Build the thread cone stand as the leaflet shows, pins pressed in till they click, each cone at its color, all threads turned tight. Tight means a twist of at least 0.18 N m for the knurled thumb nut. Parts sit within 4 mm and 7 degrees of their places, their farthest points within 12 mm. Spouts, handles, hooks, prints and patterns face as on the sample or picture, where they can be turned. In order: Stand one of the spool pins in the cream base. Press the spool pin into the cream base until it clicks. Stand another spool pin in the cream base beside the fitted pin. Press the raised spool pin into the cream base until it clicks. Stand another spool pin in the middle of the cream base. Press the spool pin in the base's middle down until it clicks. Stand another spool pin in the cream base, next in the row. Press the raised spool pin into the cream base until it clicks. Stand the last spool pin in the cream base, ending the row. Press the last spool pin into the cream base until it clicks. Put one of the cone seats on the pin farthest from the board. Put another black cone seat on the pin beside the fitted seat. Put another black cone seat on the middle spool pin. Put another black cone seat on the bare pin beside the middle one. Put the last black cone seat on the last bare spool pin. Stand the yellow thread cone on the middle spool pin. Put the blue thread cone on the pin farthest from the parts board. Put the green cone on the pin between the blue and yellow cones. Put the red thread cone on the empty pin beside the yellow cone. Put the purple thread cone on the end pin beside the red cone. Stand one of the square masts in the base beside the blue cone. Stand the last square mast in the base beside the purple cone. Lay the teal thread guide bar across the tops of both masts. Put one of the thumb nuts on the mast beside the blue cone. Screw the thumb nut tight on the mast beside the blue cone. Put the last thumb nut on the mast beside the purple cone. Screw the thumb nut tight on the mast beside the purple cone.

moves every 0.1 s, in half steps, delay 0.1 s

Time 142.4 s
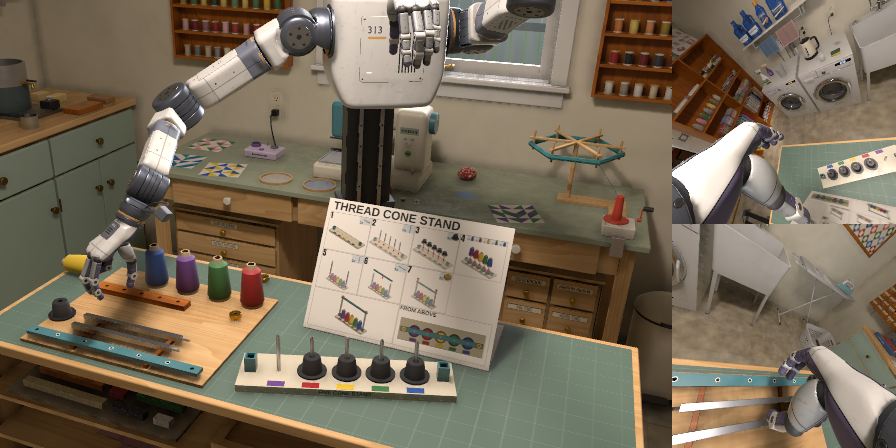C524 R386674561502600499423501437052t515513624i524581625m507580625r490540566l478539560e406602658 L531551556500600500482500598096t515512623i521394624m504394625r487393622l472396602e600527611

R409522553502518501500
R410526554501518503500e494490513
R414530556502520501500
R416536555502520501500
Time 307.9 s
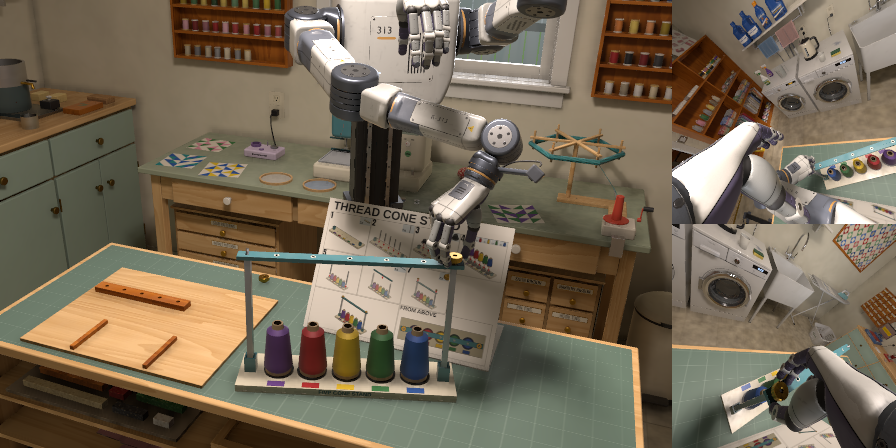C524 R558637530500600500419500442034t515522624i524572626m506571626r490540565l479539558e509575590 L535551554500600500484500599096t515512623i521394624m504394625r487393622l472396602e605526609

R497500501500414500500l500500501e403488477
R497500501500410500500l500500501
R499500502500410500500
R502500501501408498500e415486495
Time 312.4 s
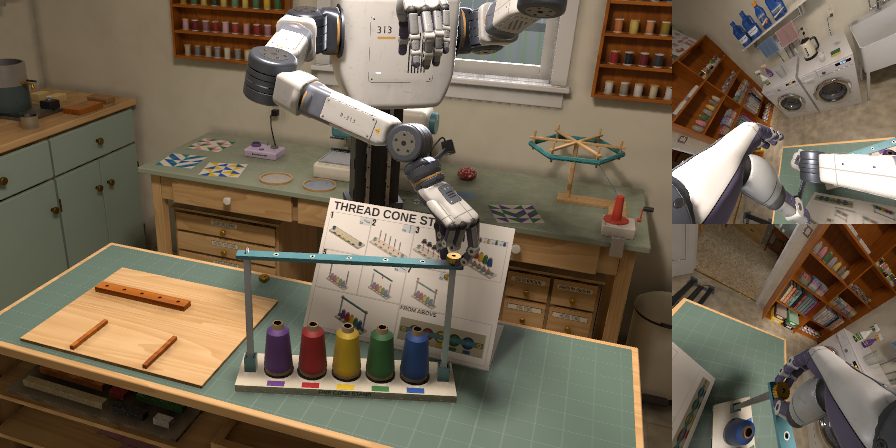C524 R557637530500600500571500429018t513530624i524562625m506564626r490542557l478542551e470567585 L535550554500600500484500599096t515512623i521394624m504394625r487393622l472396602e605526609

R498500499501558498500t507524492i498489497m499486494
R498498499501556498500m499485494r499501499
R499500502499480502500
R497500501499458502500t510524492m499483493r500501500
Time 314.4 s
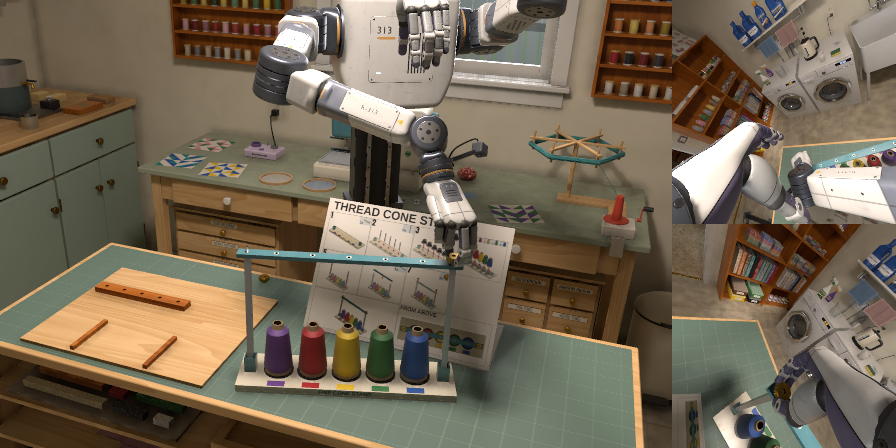C524 R558637530500600500535500406017t514531624i524561625m505565625r490543556l478542551e474567585 L535550554500600500484500599096t515512623i521394624m504394625r487393622l472396602e605526609

R497498501500510500500
R497498501500510500500
R498500499500508500500
R497500501500498500500
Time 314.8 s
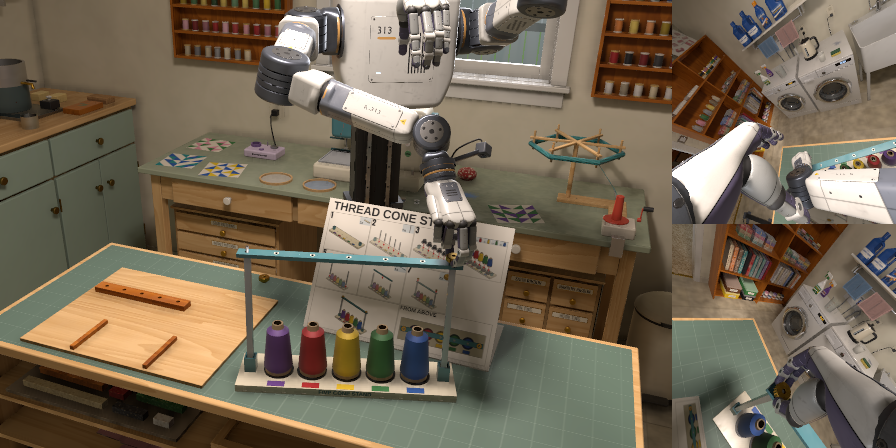C524 R558637530500600500529500404017t513531624i524561625m505565625r490543556l478542551e475567585 L535551554500600500484500599096t515512623i521394624m504394625r487393622l472396602e605526609

Ri498490497m500484493
hold
hold
hold
R498500499500506500500
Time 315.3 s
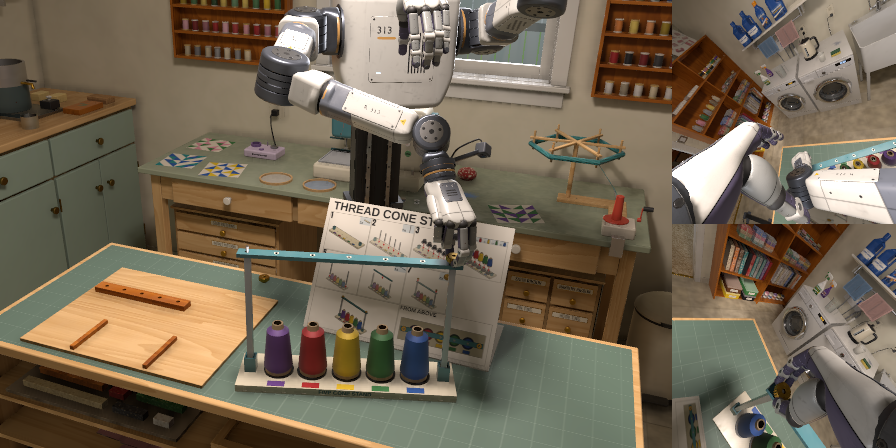C524 R558637530500600500530500405017t513531624i524561625m506565625r490543556l478542551e475567585 L535550554500600500484500599096t515512623i521394624m504394625r487393622l472396602e605526609

R498500499500514500500
R499500502500520500500
R499500502500522500500
R498498499500518500500t508523491
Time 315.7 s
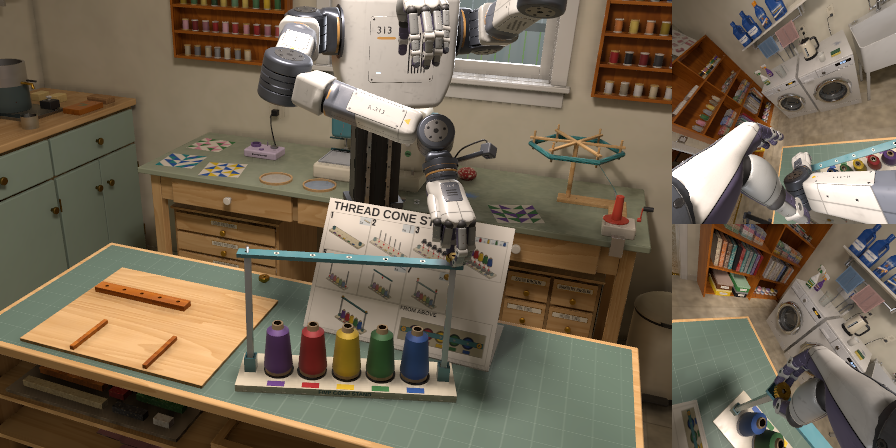C524 R558637530500600500520500402016t512531624i524560625m506565625r490543556l478542551e477568585 L535550554500600500484500599096t515512623i521394624m504394625r487393622l472396602e605526609

R498498499500512500500
R497500501500508500500
R497500501500498500500
Rt510524491
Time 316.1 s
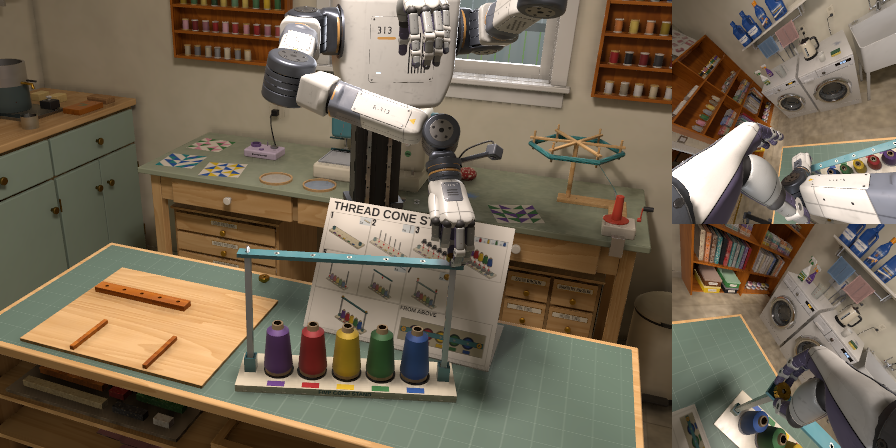C524 R558637530501600500513500401016t512531623i524560625m506565625r490543556l478542551e479568585 L535551554500600500484500599096t515512623i521394624m504394625r487393622l472396602e605526609

hold
hold
hold
R499500502500488500500
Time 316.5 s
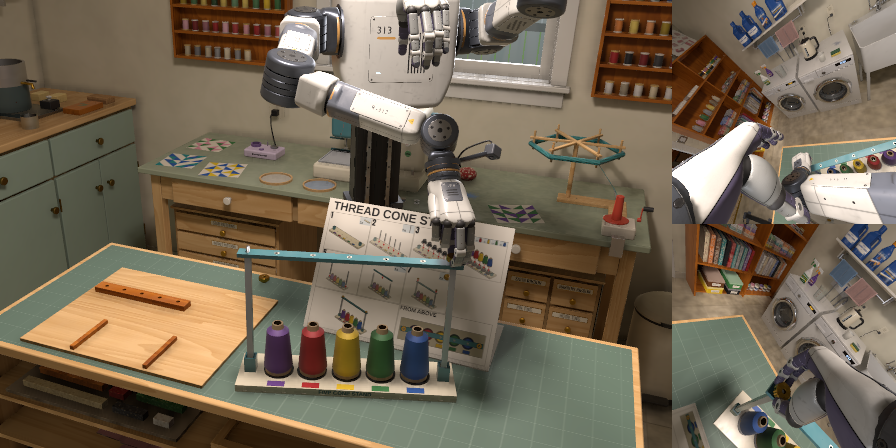C524 R558637530501600500516500401017t514531624i524560625m506565625r490543556l478542551e478568585 L535550554500600500484500599096t515512623i521394624m504394625r487393622l472396602e605526609

R499500502500476500500t508522492i498491497m500486494
R497500501500474500500t508518494i498493498m500488495
R497500501500478500500t505513496i499495498m500491497
R499500502500484500500t500505499i500498499m500497499
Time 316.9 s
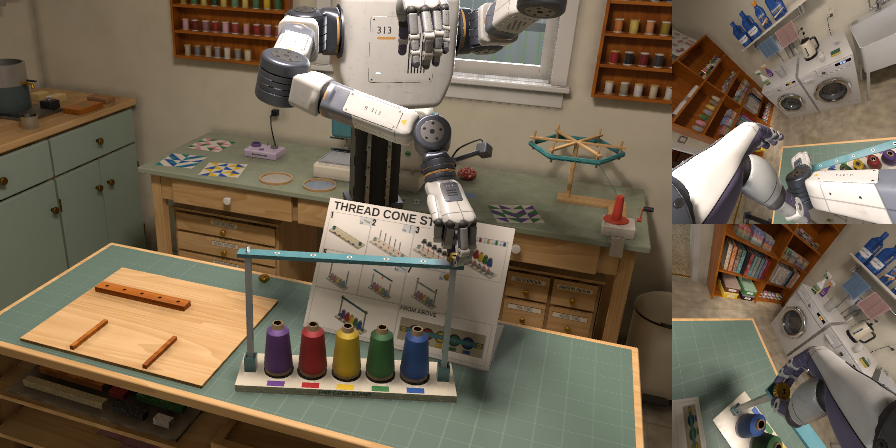C524 R558637530500600500531500405017t516531624i524561625m506564625r490543556l478542551e475568585 L534550554500600500484500599096t515512623i521394624m504394625r487393622l472396602e605526609

Rt498499500i500500499m500501500
Rt498497500i500502500m500504500
Rt498495500i500504500m499505500
Rt499492500i500510500m500509500r500498503l500498504
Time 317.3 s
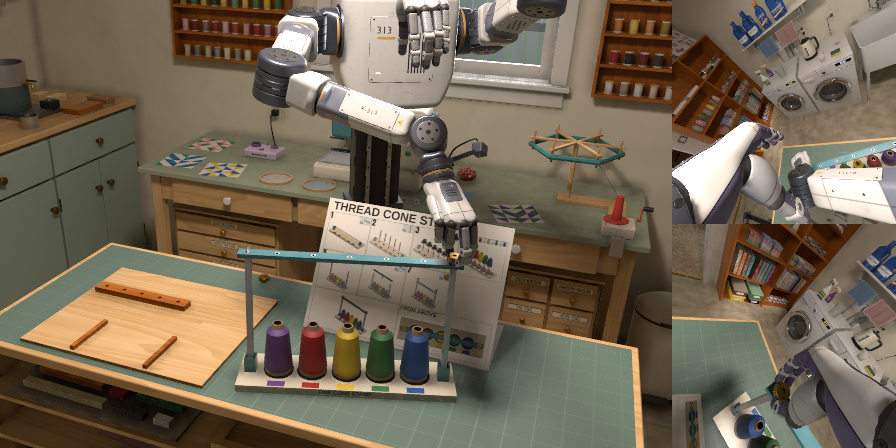C524 R558637530500600500535500406022t515528624i524564625m506567625r490543556l478542551e474568585 L535550554500600500484500599096t515512623i521394624m504394625r487393622l472396602e605526609

Rt500494500i499509500m500504500r500497504l500499503
Ri499505500r500500505l501498506
Rr500500503l501499504
R502498501l500500503
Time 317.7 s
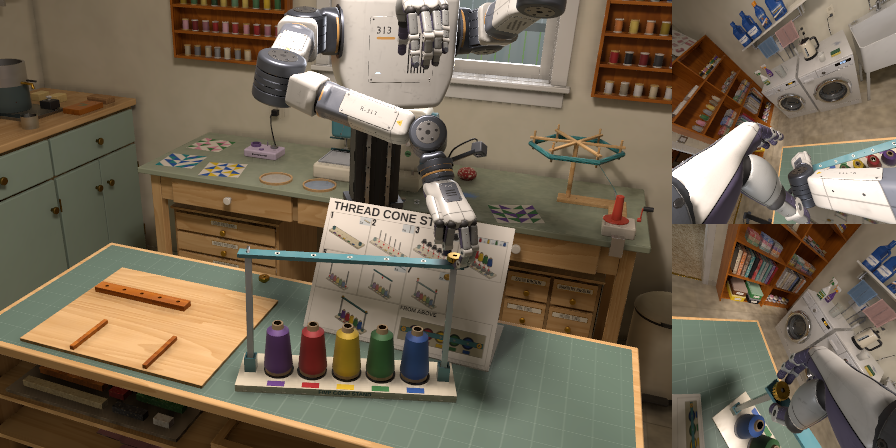C524 R558637530500600500535500406036t515522624i524573625m506573625r490541561l478539556e474568585 L534550554500600500484500599096t515512623i521394624m504394625r487393622l472396602e605526609

Rr500500502l500500502
R502500501m501500500r500500502
Rr500500502
Rr500500502l501500501
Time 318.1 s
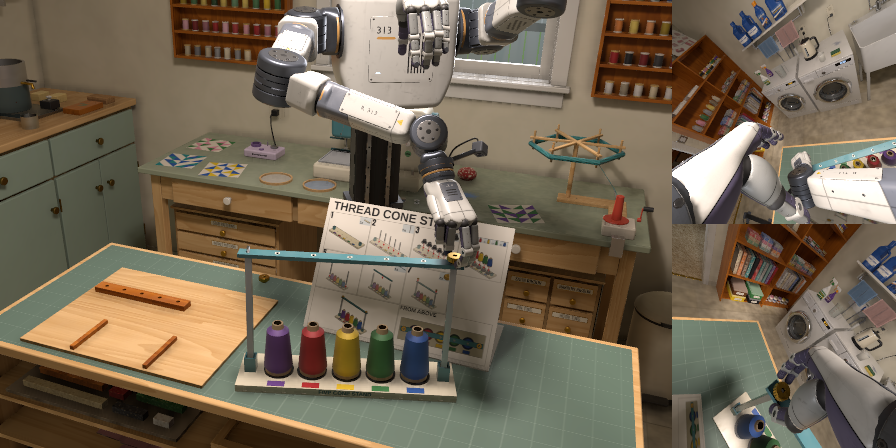C524 R558637530500600500535500406036t515521624i523573625m506572625r490541563l478539559e474568585 L534550554500600500484500599096t515512623i521394624m504394625r487393622l472396602e605526609

hold
R500498500r500499501
Rr500499501
R499488502
R497474501
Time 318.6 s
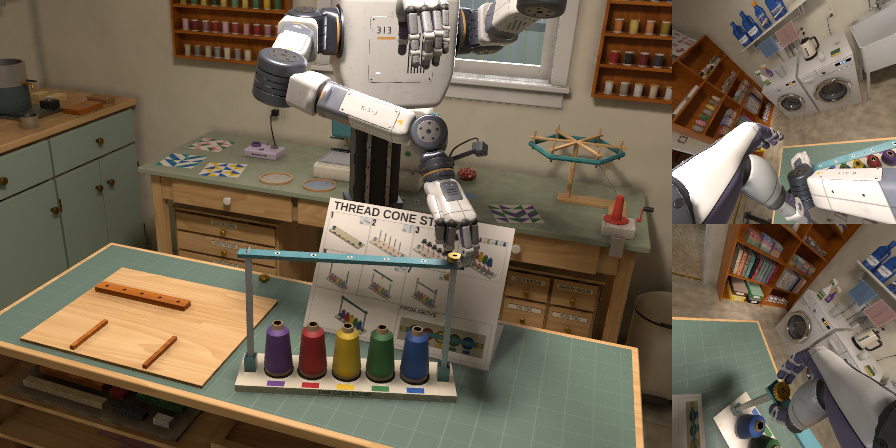C524 R558636530500600500535500406036t515521624i523573625m507572625r490540566l479539559e474568585 L534550554500600500484500599096t515512623i521394624m504394625r487393622l472396602e605526609

R484460506500502500500e478472500
R464454519500504500500e457468503
R440466533500508500500e434474510
R418486545500510500500e417484518
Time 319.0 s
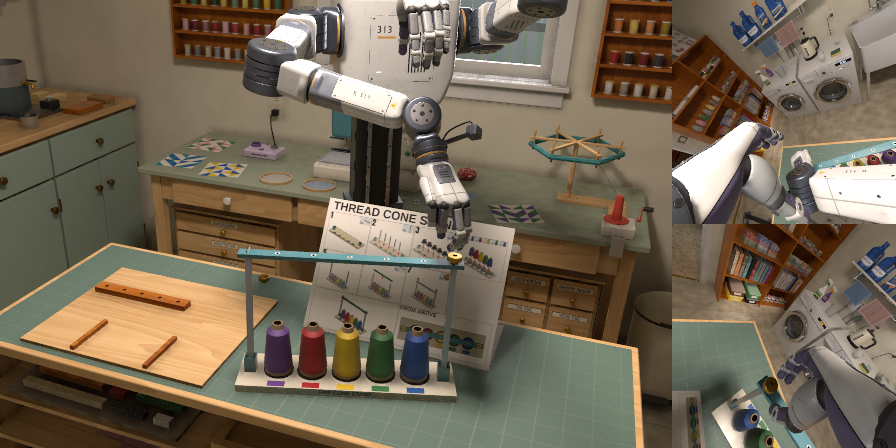C524 R553628533500600500533500406036t515521624i523573625m507572625r490540566l479539559e469563585 L535550554500600500484500599096t515512623i521394624m504394625r487393622l472396602e605526608

R409506553502510501500
R409520555502510501500
R414534556502510501500
R417538558500512500500
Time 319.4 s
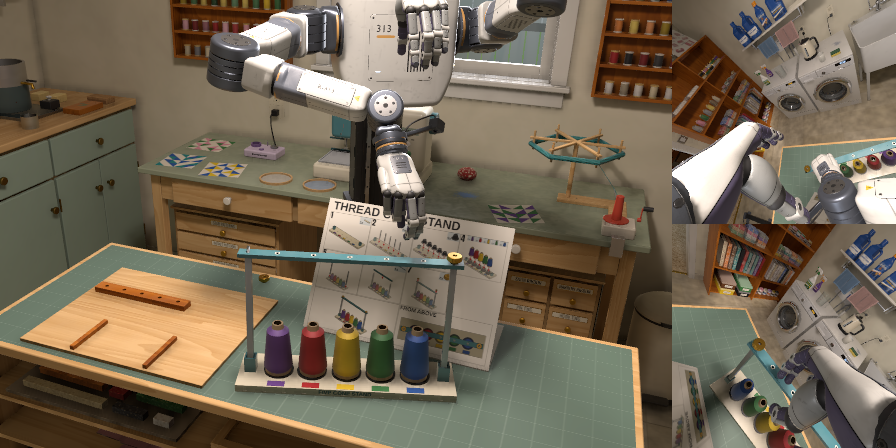C524 R534630545500600500526500403036t515521624i523573625m507572625r490540566l479539559e451562590 L534550554500600500484500599096t515512623i521394624m504394625r487393622l472396602e605526608

R421540559500512500500e430514538
R420544560502512501500e436514540
R423544560502512501500e438520543
R426546562500512500500e441522547
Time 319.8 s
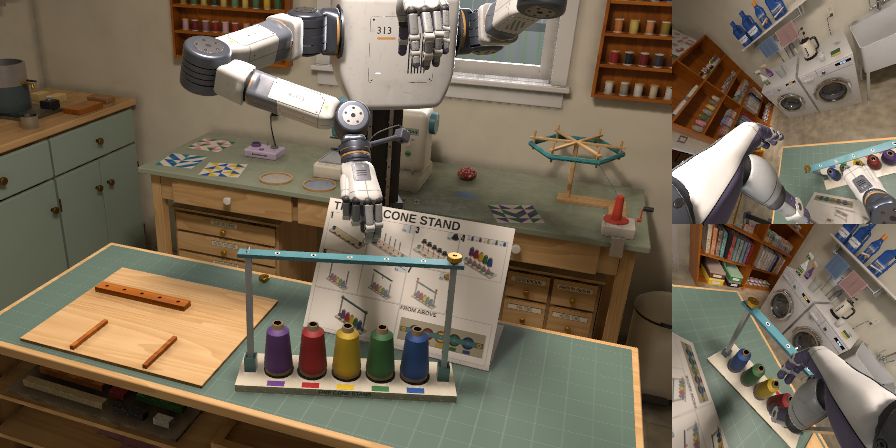C524 R517639558500600500517500401036t515521624i523573625m507572625r490540566l479539559e435566599 L535551554500600500484500599096t515512623i521394624m504394625r487393622l472396602e605527609

R427550565500514500500e448520547
R431552565502514501500e452522548
R436552566502514501500e455520547
R435552567500514500500e458518549
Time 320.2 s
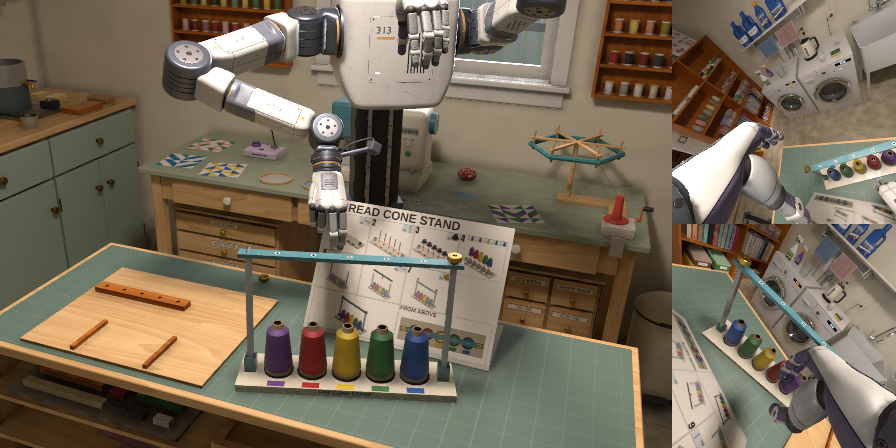C524 R501650572500600500507500400036t515521624i523573625m507572625r490540566l479539559e424571609 L534550554500600500484500599096t515512623i521394624m504394625r487393622l472396602e605526609

R437554568500514500500
R438556570502516501500
R440556571502516501500
R442556572500516500500
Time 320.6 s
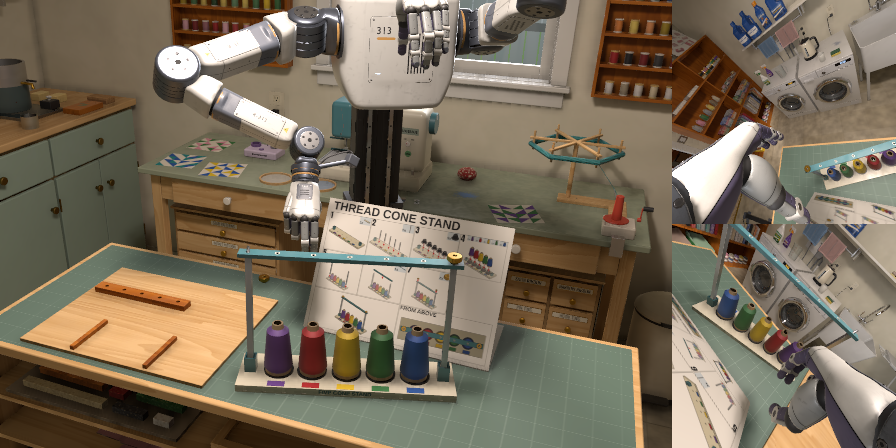C524 R488661587500600500496500400036t515521624i523573625m507572625r490540566l479539559e415575620 L534550554500600500484500599096t515512623i521394624m504394625r487393622l472396602e605527609

R445556574500518500500e480516537
R447558575500518500500e488516530
R449558574500518500500e491518525
R449560574500518500500
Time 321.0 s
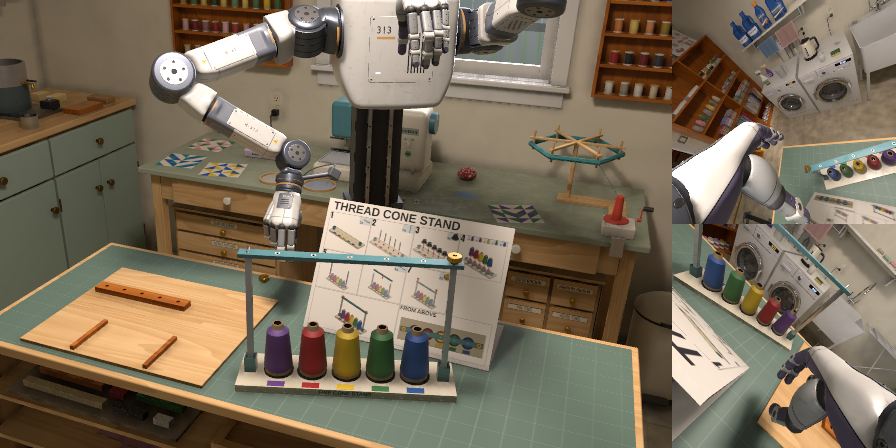C524 R476673603500600500483500402036t515521624i523573625m507572625r490540566l479539559e411579629 L534550554500600500484500599096t515512623i521394624m504394625r487393622l472396602e605526609

R452560574502520501500
R453560577502520501500
R457560577500522500500
R461560575500522500500e505542525
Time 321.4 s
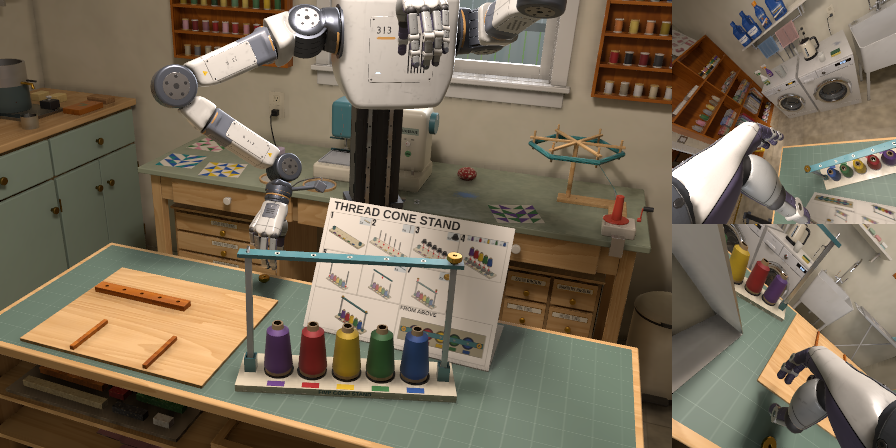C524 R466686620500600500468500405036t515521624i523573625m507572625r490540566l479539559e410585634 L534550554500600500484500599096t515512623i521394624m504394625r487393622l472396602e605526609

R466556566500522500500
R473546552500518500500
R482534536502516501500
R488526523502514501500
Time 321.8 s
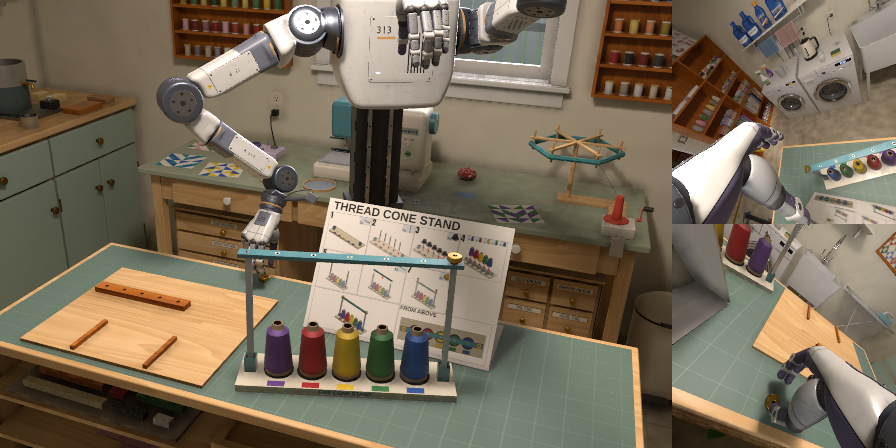C524 R459697633500600500455500411036t515521624i523573625m507572625r490540566l479539559e412593638 L534550554500600500484500599096t515512623i521394624m504394625r487393622l472396602e605526609

R494516513500510500500
hold
hold
hold
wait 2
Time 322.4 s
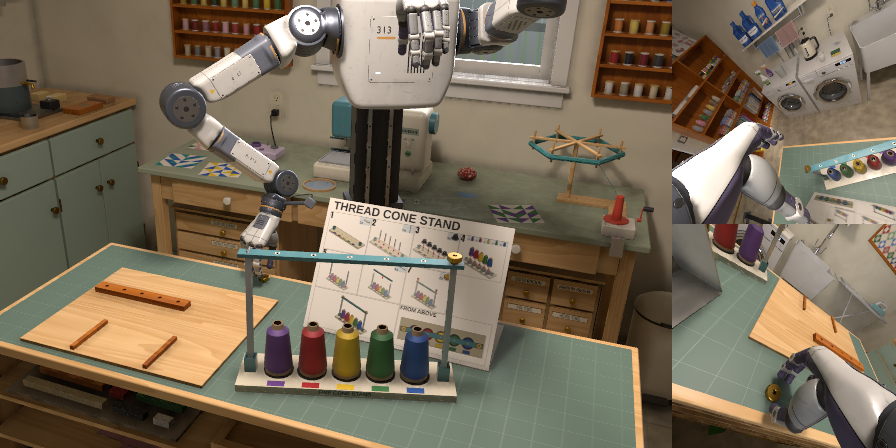C524 R458700635500600500449500414036t515521624i523573625m507572625r490540566l479539559e413596639 L534550554500600500484500599096t515512623i521394624m504394625r487393622l472396602e605526609

R498512499
R497524498t500504500i500496500m500495500
R498528499502500501500
R498524499i500496500m500495500
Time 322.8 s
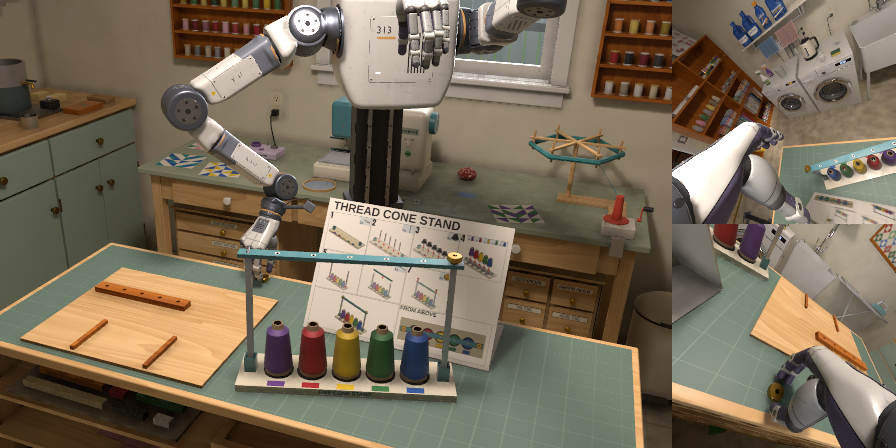C524 R458703635500600500450500414032t515523624i523570625m507570625r490540566l479539559e414598639 L534550554500600500484500599096t515512623i521394624m504394625r487393622l472396602e605526609

R500514500t500503500i500496500m500495500
Ri500496500m500495500
Rt500503500i500496500m500495500
R500502500t500503500i500496500m500495500
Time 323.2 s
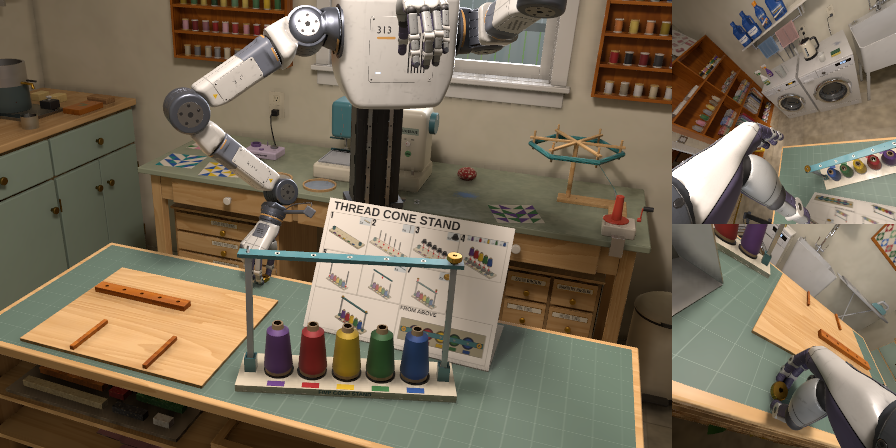C524 R458706635500600500450500414023t515526624i523566625m507564625r490540566l479539559e415600639 L535550554500600500484500599096t515512623i521394624m504394625r487393622l472396602e605526608

Rt500499500i500496500m500498500
Ri500498500m500501500
R502502501500500500500t500506499m499498499
Rt501513498i499497499m499495498r500500497l500500498
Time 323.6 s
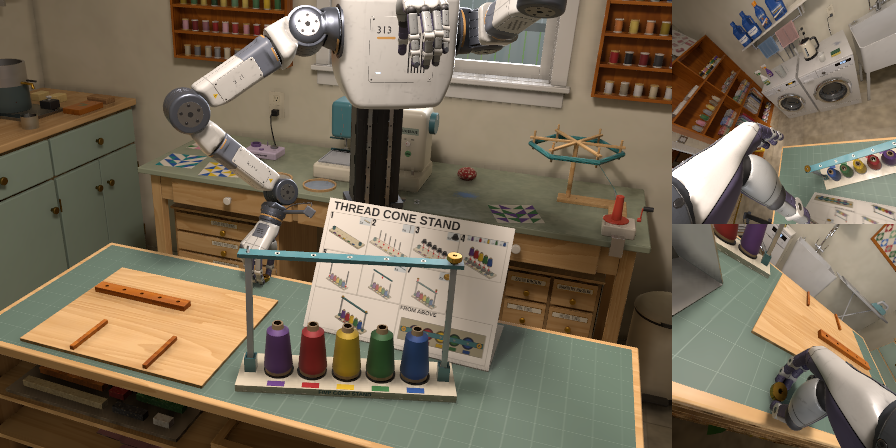C524 R458706635500600500449500414022t515525624i524563626m507562625r490540566l479539559e415600639 L535550554500600500484500599096t515512623i521394624m504394625r487393622l472396602e605526608

R502500501t502516496i499494498m499493497
R500492500t501513496m500493497r500500497l501500497
R500484500t501513496i499491497m500492497r500500497
R498486499t500510498i499492498m500493498l501501498
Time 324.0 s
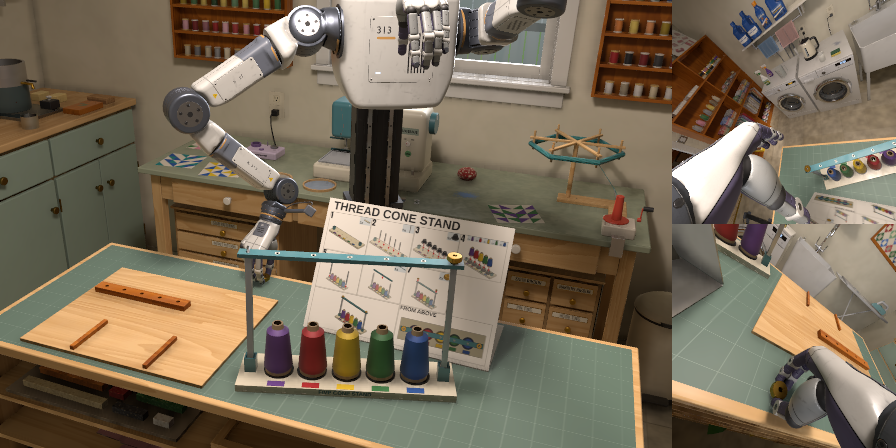C524 R458705635500600500449500414018t516529624i523564625m506561625r490540562l479539557e415600639 L534551554500600500484500599096t515512623i521394624m504394625r487393622l472396602e605526608

Rt500509498i499494498m500495498r500500497l500500498
Rm500496499l500500498
Ri500495499r500501497l500500498
Rl500501498 B500499500
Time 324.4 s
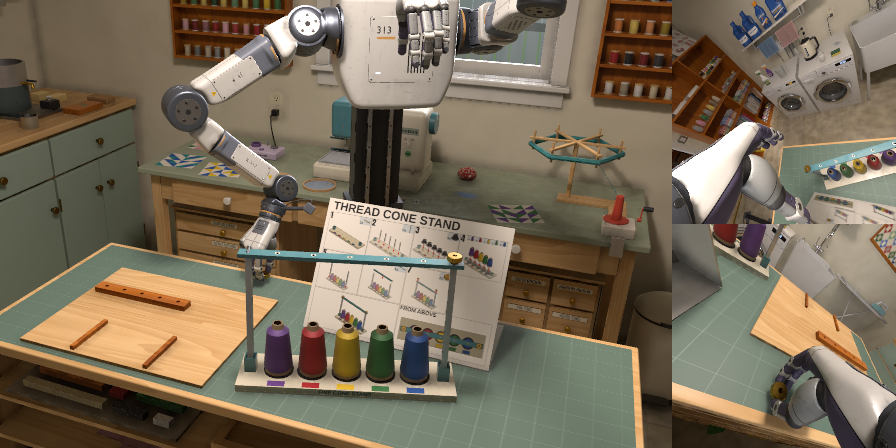C524 R458703635500600500450500414018t515528624i523563625m506560625r490540559l479540554e414598639 L534550554500600500484500599096t515512623i521394624m504394625r487393622l472396602e605526609

B496492500
R500500500r500501498l500501498 B489480501
B481467501
B476458501
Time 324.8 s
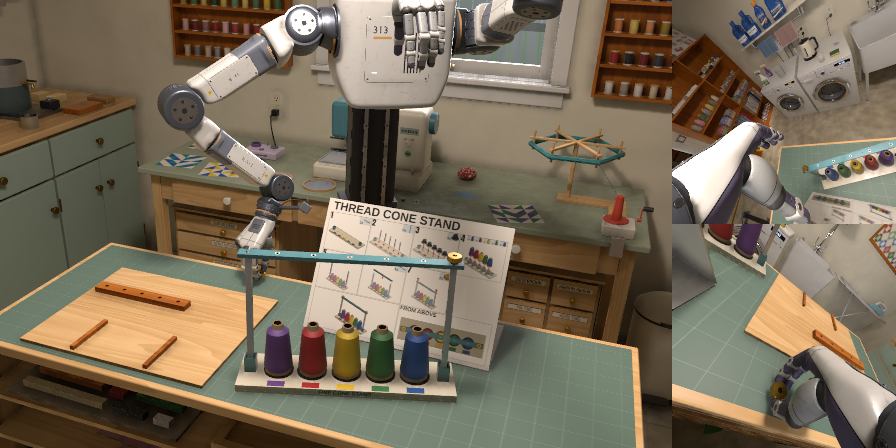C524 R453703636499600501450500414018t515528624i524563626m506560625r490541557l478541552e410598640 L531551555499600500484499599096t515512623i521394624m504394625r487393622l472396602e601526610

Rm500495498r499502499l500501499 B473452502
B473452502
B476458502
B481468501
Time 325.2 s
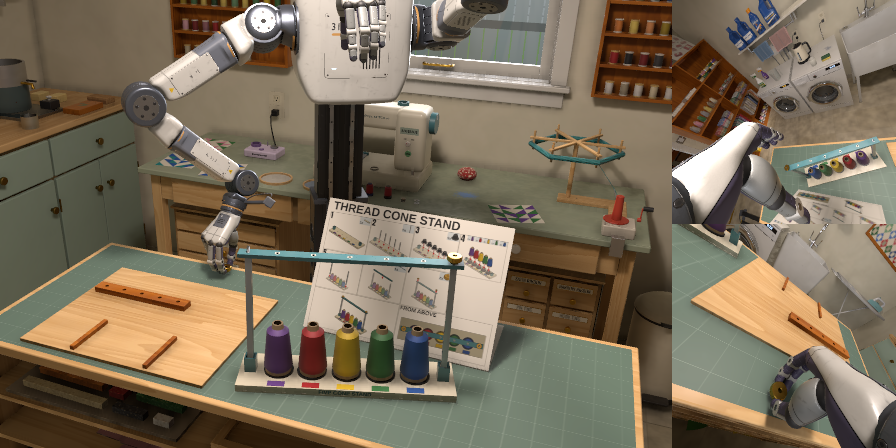C524 R429704645500600500450500413018t515528624i524563626m506560625r490543556l478542551e389598648 L506550565500600500483500599096t515512623i521394624m504394625r487393622l472396602e580526618

B489481501
hold
hold
hold
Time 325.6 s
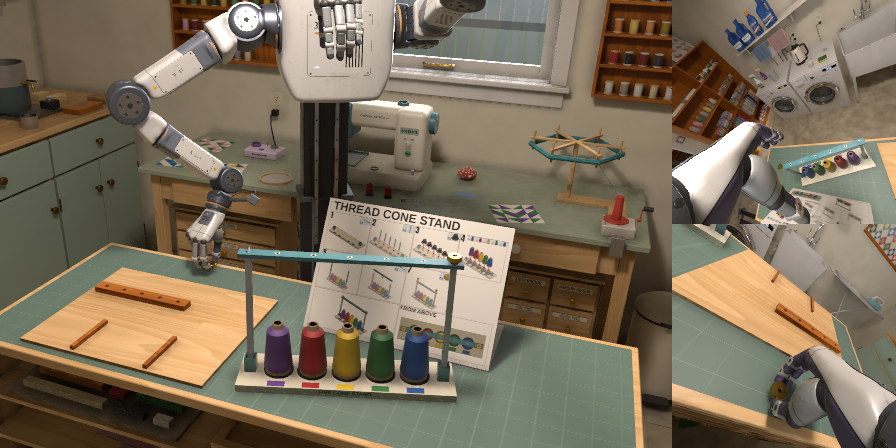C524 R422704648500600500450500413018t515528624i524563626m506560625r490543555l478542551e379598651 L499550567500600500483500599096t515512623i521394624m504394625r487393622l472396602e569526622

hold
hold
hold
hold
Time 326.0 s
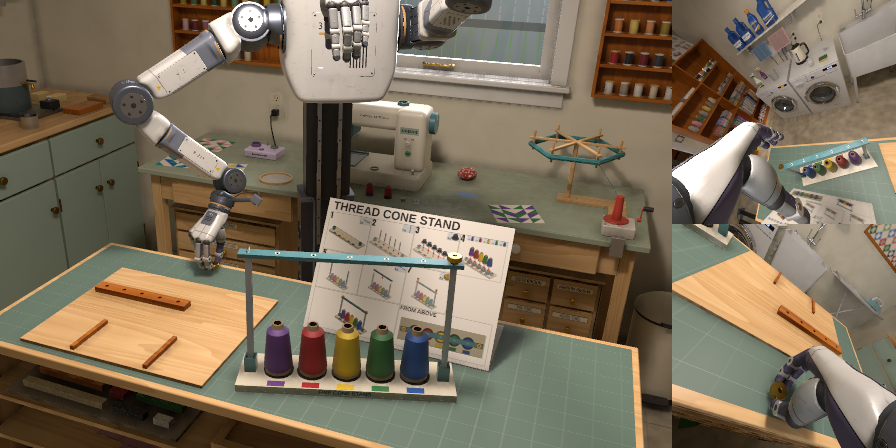C524 R423703647500600500450500413018t515528624i524563626m506560625r490543555l478542551e380598651 L501550567500600500483500599096t515512623i521394624m504394625r487393622l472396602e570526622

hold
hold
hold
R506484494500498500500
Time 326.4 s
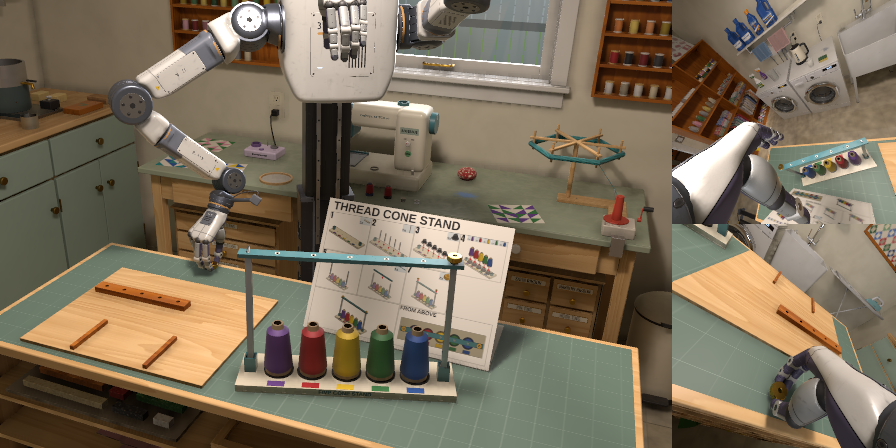C524 R423703647500600500450500413018t515528624i524563626m506560625r490543555l478542551e379598651 L500551567500600500483500599096t515512623i521394624m504394625r487393622l472396602e570526622

R513466484500496500500
R526448467500494500500
R542434451500492500500
R551428440500490500500
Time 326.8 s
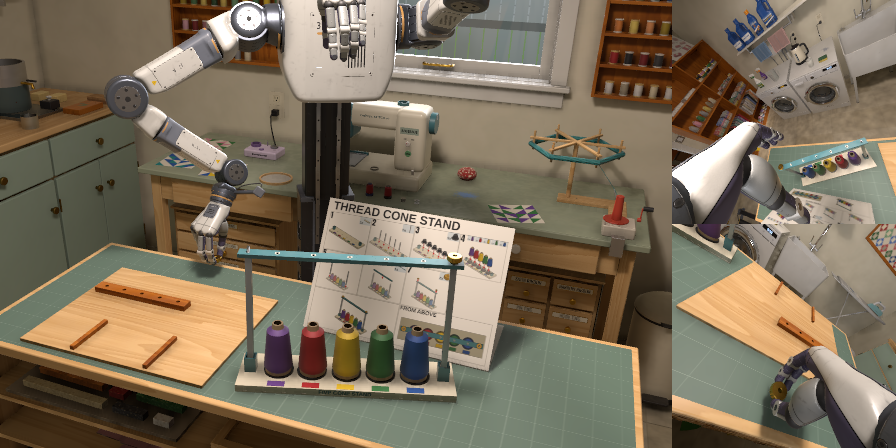C524 R427695642500600500453500412018t515528624i524563626m506560625r490543555l478542551e378595651 L500550567500600500483500599096t515512623i521394624m504394625r487393622l472396602e570526622

R552428434500490500500e501474472
R552430431500490500500t500512497i498494498e505476467
R551432428500488500500t500514496i498493497m500494497e505478470
R548434426498488499500m500493497e507478471
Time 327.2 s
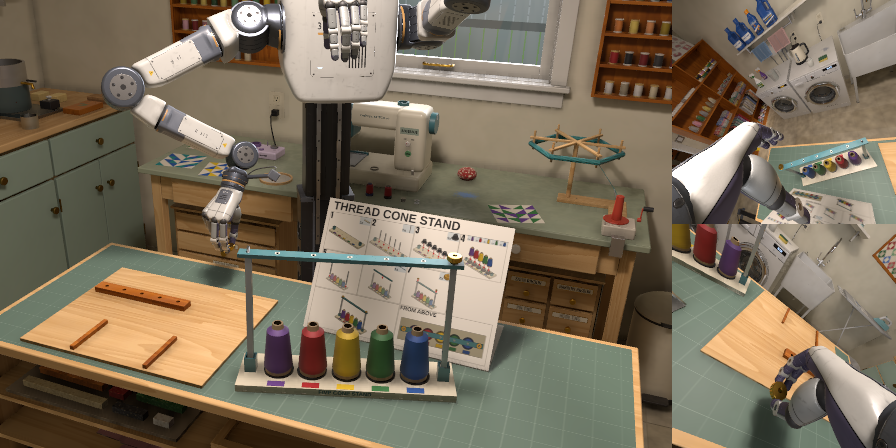C524 R438680628499600501460500408018t515528624i524563625m506560625r490543555l478542551e377589645 L500551567500600500483500599096t515512623i521394624m504394625r487393622l472396602e570526622

R546434422498488499500t501514496i499493498
R544434421500486500500
R542436420500486500500
R539438418500484500500
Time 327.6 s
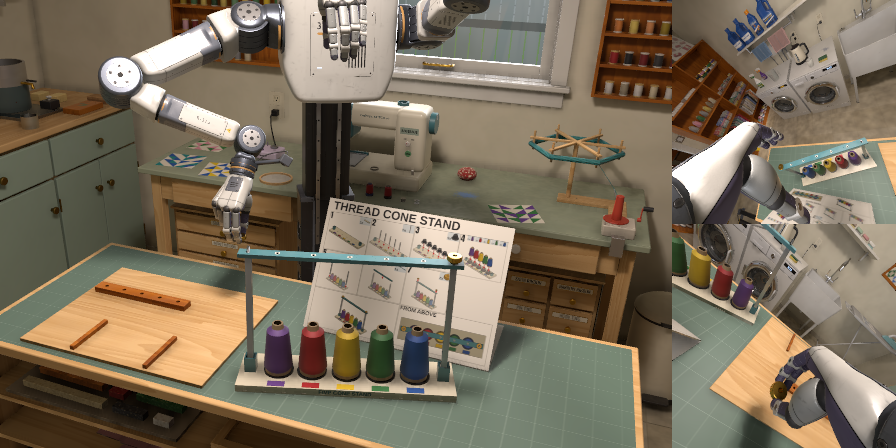C524 R448665611500600500469500405018t515528624i523563625m507560625r490543555l478542551e379584639 L500550567500600500483500599096t515512623i521394624m504394625r487393622l472396602e570526622

R536438416500484500500e511470469
R534440415498484499500e512466467
R531440413498482499500
R527442410500482500500t500509498i499495499m499496499
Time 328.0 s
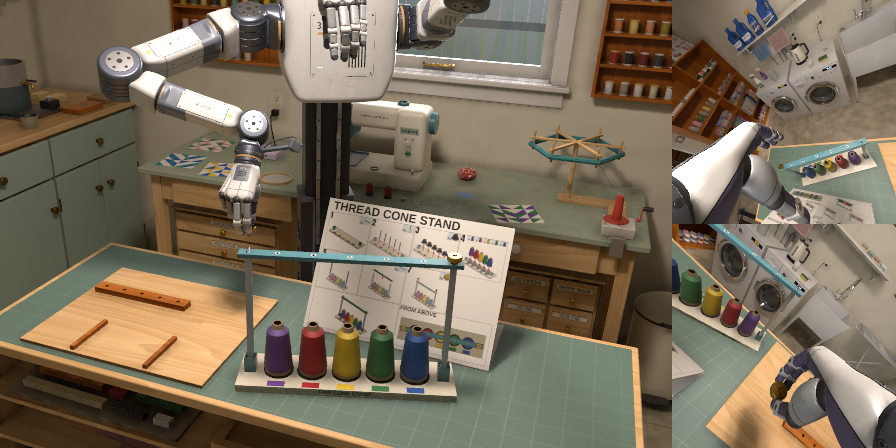C524 R455652592500600500481500402018t515528624i523563625m507560625r490543555l478542551e382578632 L500550567500600500483500599096t515512623i521394624m504394625r487393622l472396602e570526622

R524442408500480500500
R519444405498478499500m500495498
R517446404498478499500t500510497i500494498e512470477
R514448402498476499500e520470473
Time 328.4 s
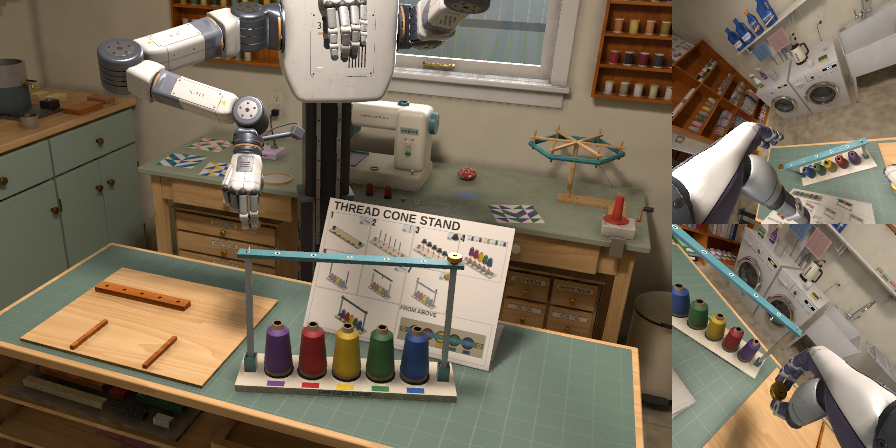C524 R460640572500600500497500400018t515528624i523563626m507560626r490543555l478542551e384573627 L500551567500600500483500599096t515512623i521394624m504394625r487393622l472396602e570526622

R510452399500476500500t500512497i499494498e519474474
R506460399500474500500t500514496i499493498m499494497e521480475
R504468402498472499500e524482475
R501484415497472501500i499493498
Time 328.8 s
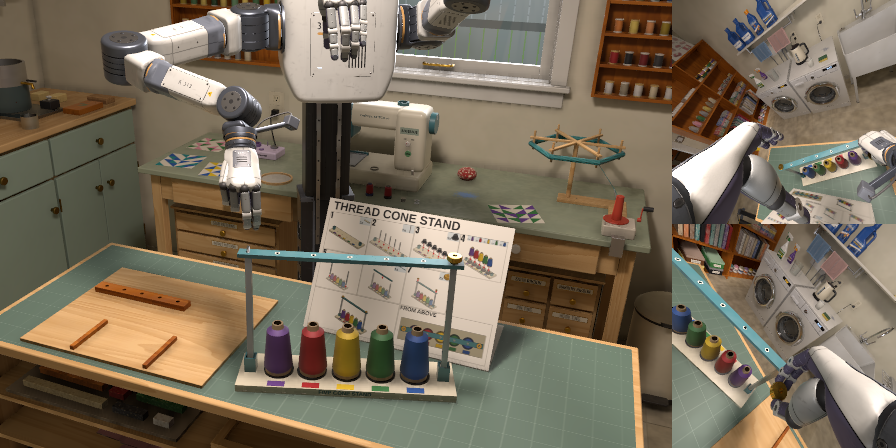C524 R462630551500600501515501401018t515528624i524563625m506560625r490543555l478542551e389567621 L500550567500600500483500599096t515512623i521394624m504394625r487393622l472396602e570526622

R497500431497474501500
R497514457498480499500
R499522480500486500500
R499518494
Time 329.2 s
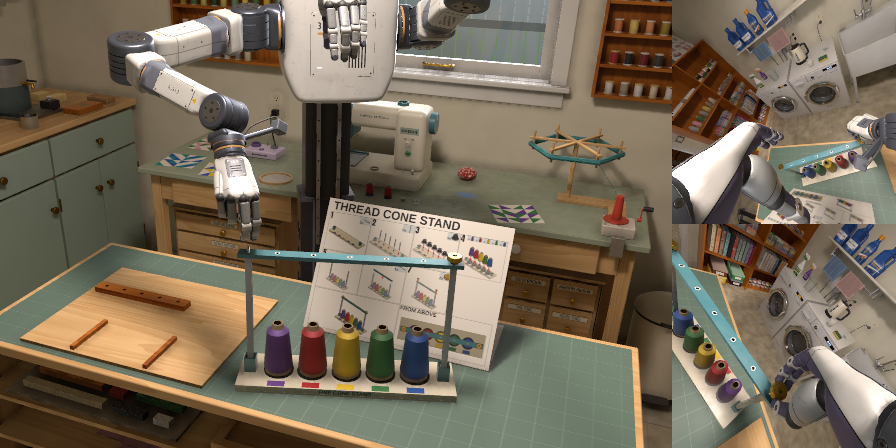C524 R462631538501600500532500405018t515528624i524563625m506560625r490543556l478542551e393566617 L500551567500600500483500599096t515512623i521394624m504394625r487393622l472396602e570526622

Rt501509498i499495498m500496498
hold
Ri499495499
Rt500510498
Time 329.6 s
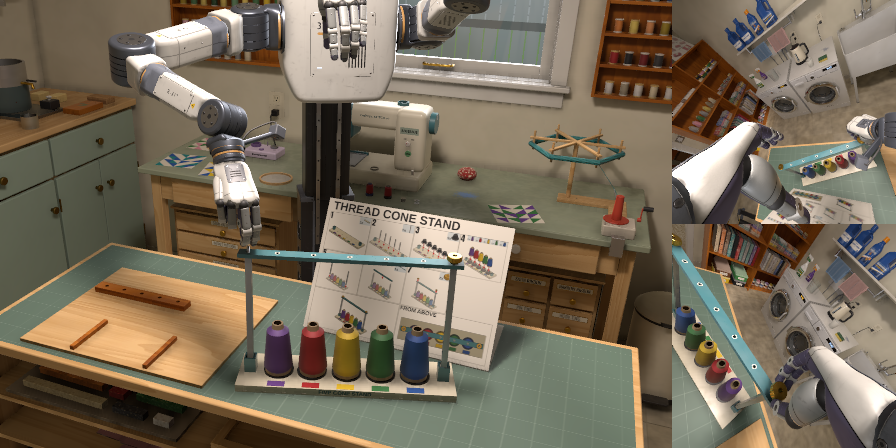C524 R462633537500600500534500406018t515528624i524563625m506560625r490543556l478542551e394567616 L500550567500600500483500599096t515512623i521394624m504394625r487393622l472396602e570526622

hold
hold
hold
R499502497
R499504494
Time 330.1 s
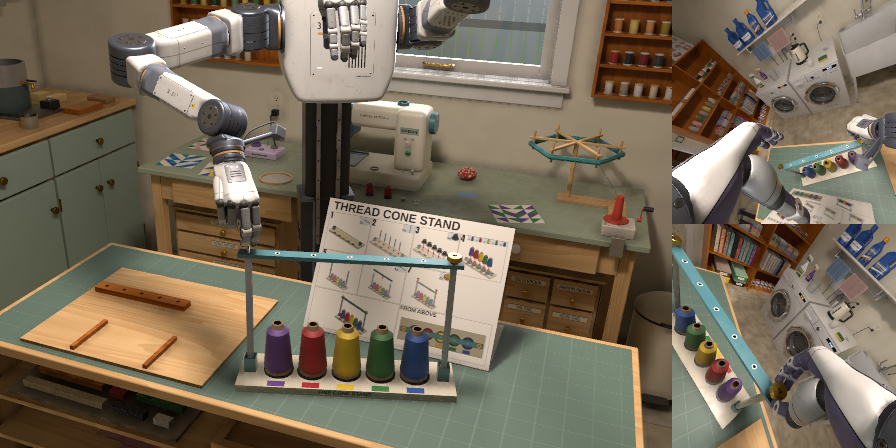C524 R462633537500600500534500406018t515528624i524563626m506560625r490543555l478542551e394567616 L500550567500600500483500599096t515512623i521394624m504394625r487393622l472396602e570526622

R499504497
R501504498
R500506500
R500510500
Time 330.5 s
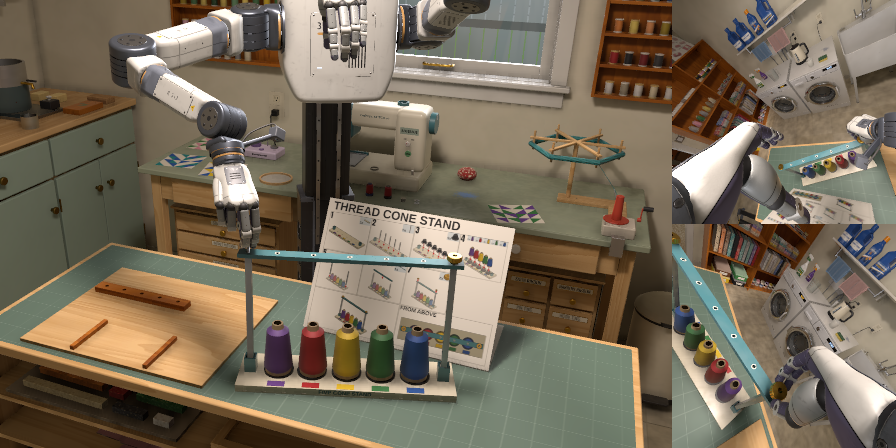C524 R462634537500600500534500406018t515528624i524563626m506560625r490543555l478542551e394567616 L500550567500600500483500599096t515512623i521394624m504394625r487393622l472396602e570526622

R500512500
R500512500
hold
hold
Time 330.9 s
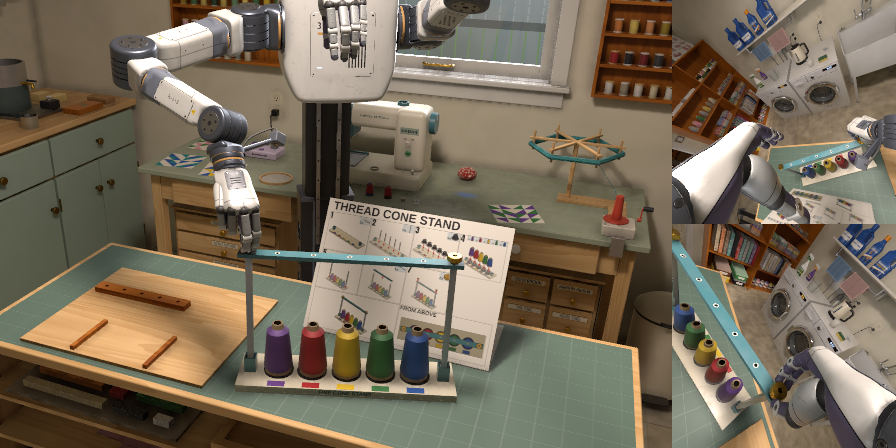C524 R462636537500600500534500406018t515528624i524563626m506560625r490543556l478542551e395568616 L500550567500600500483500599096t515512623i521394624m504394625r487393622l472396602e570526622

hold
R497502501500524500500t501512497i499494498
R497502501500550500500
R500502500500574500500t501513497m500495499e530508479
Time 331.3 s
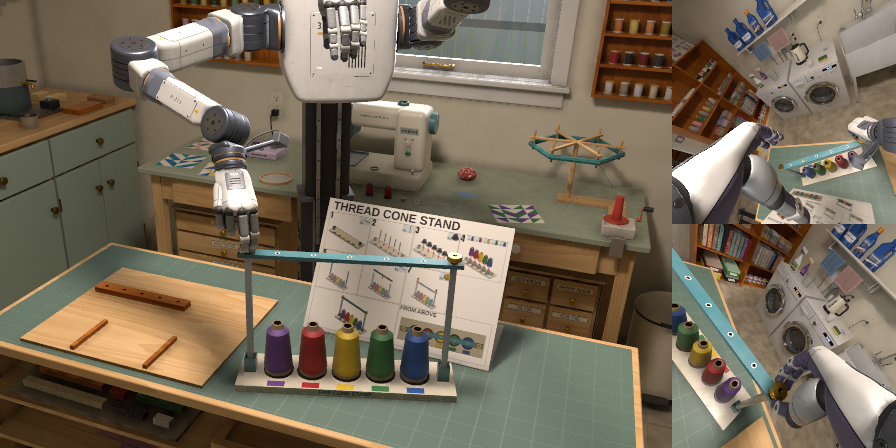C524 R461636537500600500522500402018t515528624i524563625m506560625r490543556l478542551e395569616 L500550567500600500483500599096t515512623i521394624m504394625r487393622l472396602e570526622

R499502497502588501500t502515496i499493498m500494498
R499502497502596501500t502517495i499492497m499493497
R499502497500598500500e571514460
R501502498500596500500t503517495
